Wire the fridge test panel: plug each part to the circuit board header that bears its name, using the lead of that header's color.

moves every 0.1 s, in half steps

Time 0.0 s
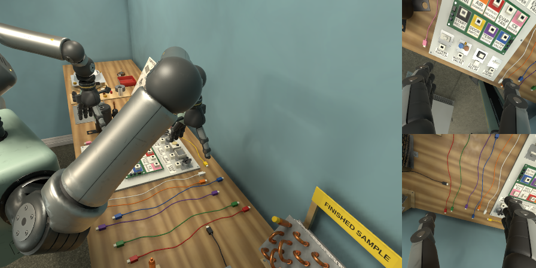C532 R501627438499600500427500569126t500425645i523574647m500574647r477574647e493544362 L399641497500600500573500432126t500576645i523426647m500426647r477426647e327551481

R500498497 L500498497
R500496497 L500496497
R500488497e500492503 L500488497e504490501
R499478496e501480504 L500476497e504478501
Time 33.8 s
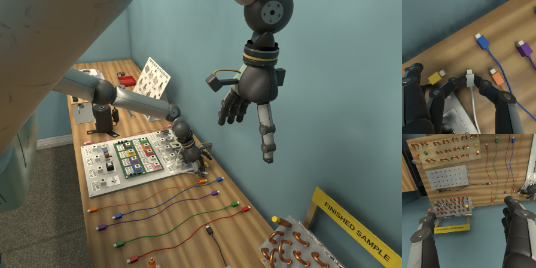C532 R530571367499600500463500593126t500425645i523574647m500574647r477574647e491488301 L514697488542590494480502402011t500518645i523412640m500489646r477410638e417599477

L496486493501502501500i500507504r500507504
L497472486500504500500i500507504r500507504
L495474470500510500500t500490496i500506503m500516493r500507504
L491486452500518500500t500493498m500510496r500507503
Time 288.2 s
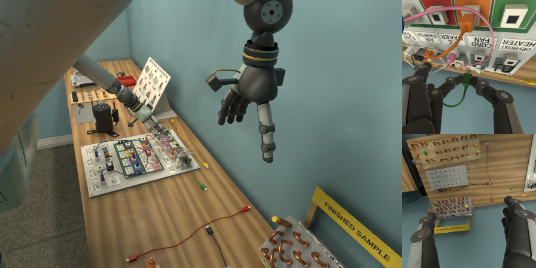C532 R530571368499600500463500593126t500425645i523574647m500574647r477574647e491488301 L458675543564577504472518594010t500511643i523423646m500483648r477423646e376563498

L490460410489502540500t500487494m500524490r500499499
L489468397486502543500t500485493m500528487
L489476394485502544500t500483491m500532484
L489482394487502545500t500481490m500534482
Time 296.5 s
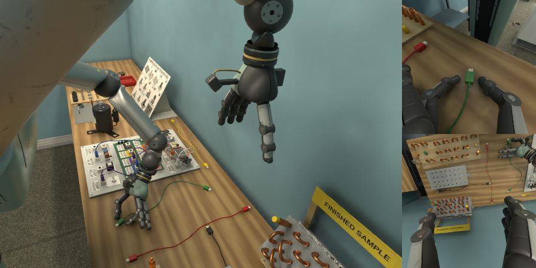C532 R530571367499600500463500593126t500425645i523574647m500574647r477574647e490488302 L441697419462564433416506553032t500526645i523398629m500476647r477397629e422592480

hold
hold
hold
Lt500499501m500502500
L499504499t500496501m500506500
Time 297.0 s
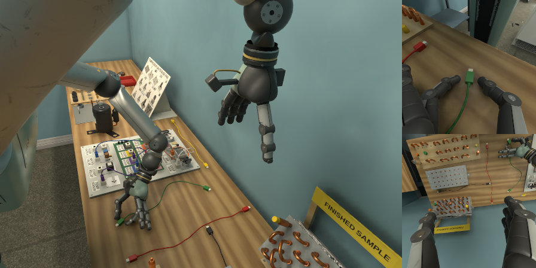C532 R530571367499600500463500593126t500425645i523574647m500574647r477574647e491488302 L441698419462564433416505553032t500526644i523398629m500476647r477397629e422592479

Lt500492501m500509500
Lt500489500
Lt500489500m500506500
Lt500493499m500505500
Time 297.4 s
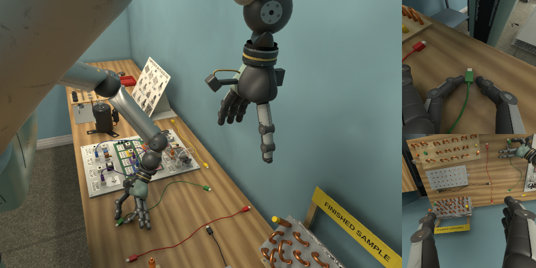C532 R530571367499600500463500593126t500425645i523574647m500574647r477574647e491488302 L441697419462564433416505553018t500520646i523398629m500485647r477397629e422592480

Lt500493499
Lt500487495i500502502m500516493r500502501
Lt500476489i500506505m500531482r500504504
Lt500469483m500540472r500506505
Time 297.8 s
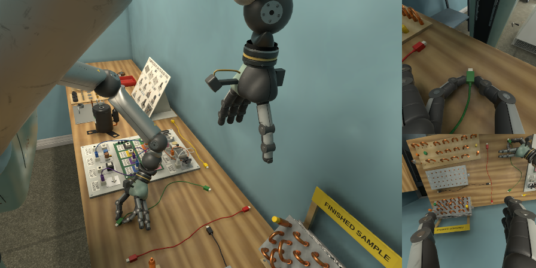C532 R530571367499600500463500593126t500425645i523574647m500574647r477574647e491488302 L441698419462564433416505553010t500517645i523400631m500489646r477399631e422592480

Lt500471484i500506505m500538474r500506505
Lt500470483i500506505m500539472r500506505
Lt500469483i500507505m500541470r500506505
Lt500468482i500507505m500543468r500506505
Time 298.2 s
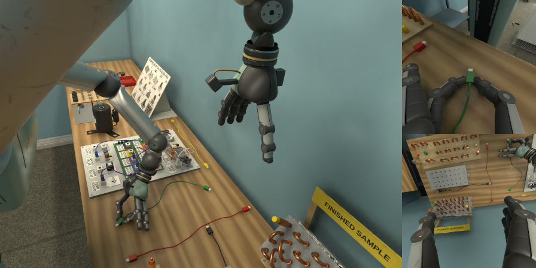C532 R530571367499600500463500593126t500425645i523574647m500574647r477574647e490488302 L441698419462564433416506553009t500516644i523407637m500489646r477404635e422592480

Lt500468481m500544466r500507505
Li500505503
Lm500544467
hold
Lt500468481i500503502m500544466r500505504
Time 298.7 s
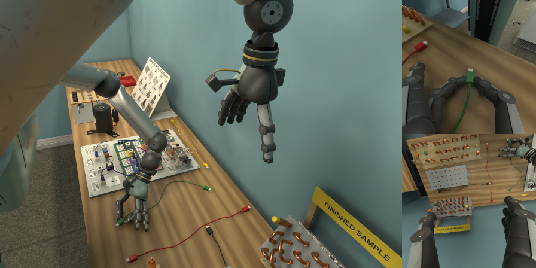C532 R530571367499600500463500593126t500425645i523574647m500574647r477574647e490488302 L441698419463564433416507553008t500516644i523414642m500489646r477407637e422592480

hold
hold
L497480503t500461473m500552451
L497454509504500501500t500459471i500499499m500553448
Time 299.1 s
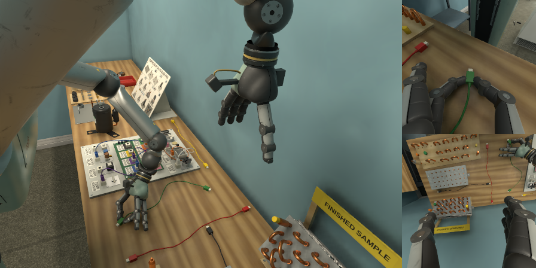C532 R530571367499600500463500593126t500425645i523574647m500574647r477574647e490488302 L441696419463564433416507553008t500515644i523416643m500489645r477411640e421591481

L500432525511502494500t500461473m500552451
L502422541521506487500t500465478i500502501m500548459r500501500
L505420561527508481500t500470483i500506503m500543468r500502501
L505428575529510478500t500475487m500537475
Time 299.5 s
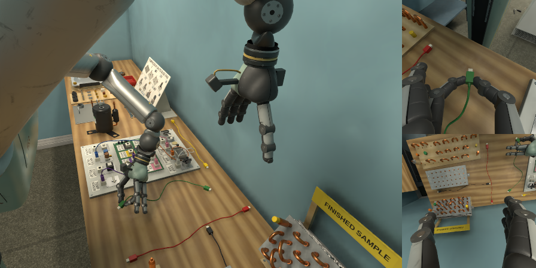C532 R530571367499600500463500593126t500425645i523574647m500574647r477574647e490488302 L442683426466574441417506556008t500515644i523417643m500489645r477415643e412578490

L507438585531512477500t500480491m500531482r500498499e464430532
L510448590531512477500t500477489i500501500m500534479r500495497
L510456593531512477500
L510462596532512475500t500479491m500531482r500496497
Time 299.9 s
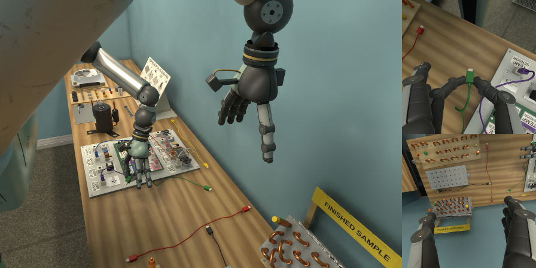C532 R530571367499600500463500593126t500425645i523574647m500574647r477574647e490488302 L445670448478591465424507565009t500516644i523422645m500489646r477416643e402565497

L509468597531512474500t500477489i500501500m500534479r500496497
L509472600529512473500t500479491m500531482
L509476600529514473500t500479490
L511480600529514473500
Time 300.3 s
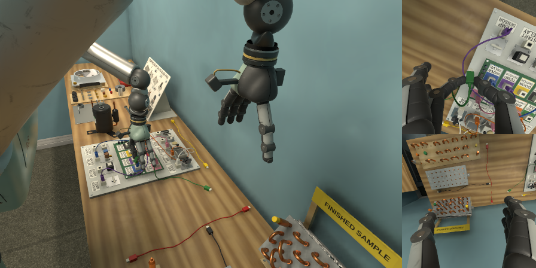C532 R530571367499600500463500593126t500425645i523574647m500574647r477574647e490488302 L447664468493599485431506572009t500516644i523423645m500489646r477417643e388559499

L513484602526512473500
L511488603525512471500t500476489m500534479
L510492602525514471500
L510496602524514473500t500474487m500537476
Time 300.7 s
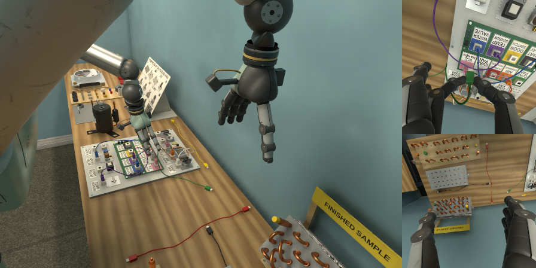C532 R530571367499600500463500593126t500425645i523574647m500574647r477574647e491488302 L450662491513599503440505580009t500516644i523423645m500489646r477417643e374556498

L511500603522512471500t500470483m500542469
L511504603522512471500t500466480m500546463
L510510602521514473500t500463475m500549456
L510516602517514474500t500460472m500552449
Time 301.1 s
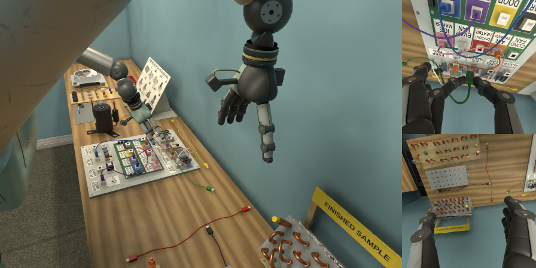C532 R530571367499600500463500593126t500425645i523574647m500574647r477574647e491488302 L453663517535592518450502586008t500515644i523423645m500489646r477417644e364556497

L511524600511512480500t500459470m500553446
L511534595510512487500
L511544578506510494500e552520509
L508548558503506497500e557522508
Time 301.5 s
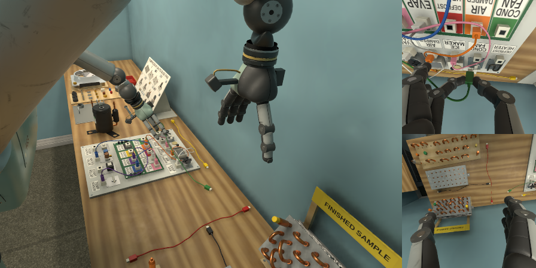C532 R530571367499600500463500593126t500425645i523574647m500574647r477574647e491488302 L455670538545587520458501591008t500514644i523423645m500489645r477417644e370559497

L508538532e550520506
L500532511e530518501
L499516501t500461472m500552450e518516501
L496510499t500465478i500503501m500549459r500497498e516508501
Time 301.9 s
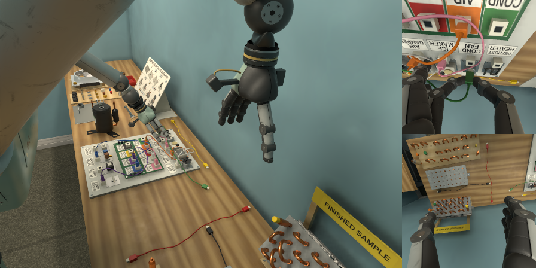C532 R530571367499600500463500593126t500425645i523574647m500574647r477574647e491488301 L456677543546586520459500591008t500514643i523423645m500489645r477417644e376562498

Lt500470482i500507503m500544467r500499499e513504501
L501500499t500474487m500538475
Lt500480490i500503501m500531482r500497498
Li500498499r500494496
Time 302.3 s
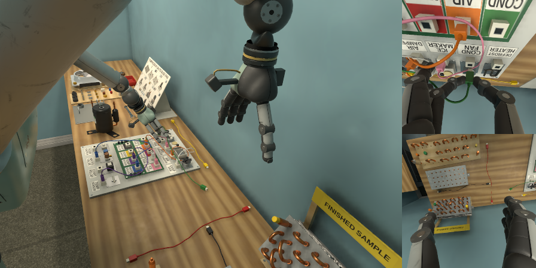C532 R530571367499600500463500593126t500425645i523574647m500574647r477574647e491488301 L457678544546586520459500591009t500515644i523429648m500488646r477420645e377562498

Lt500479490i500496498r500493496
hold
Li500496499r500493496
hold
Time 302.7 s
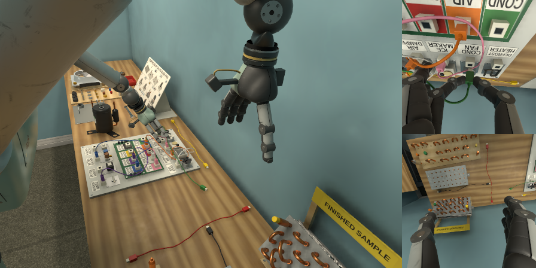C532 R530571367499600500463500593126t500425645i523574647m500574647r477574647e491488301 L457678544546586520459500591009t500515644i523425646m500488646r477414642e377562498

L499496496
hold
hold
L500508497496500501500
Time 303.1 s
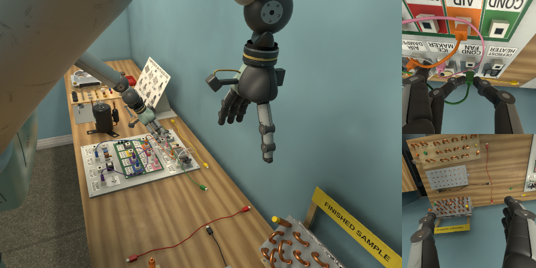C532 R530571367499600500463500593126t500425645i523574647m500574647r477574647e491488301 L457678543546586520459500591009t500515644i523423646m500488646r477412641e377562498

L501518499493500504500
L504522501493502507500
L510520504493502507500
L517512505
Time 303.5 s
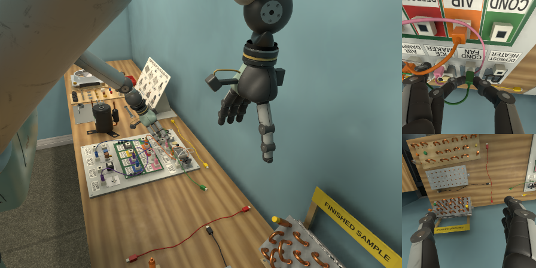C532 R530571367499600500463500593126t500425645i523574647m500574647r477574647e491488301 L458683544543589515459504591009t500515644i523423646m500488646r477412641e383565498

L523502508
L523496511
L524496512
L521494512
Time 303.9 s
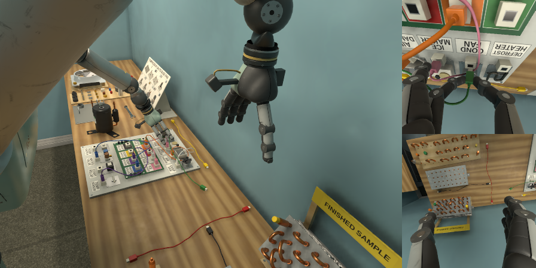C532 R530571367499600500463500593126t500425645i523574647m500574647r477574647e491488301 L463683547542589515459504591009t500515644i523423646m500488646r477412641e389567498

L519494510
L516494507t500475487i500500499m500537476
L510494501t500471483m500542469
L496500493t500467480i500503501m500546463
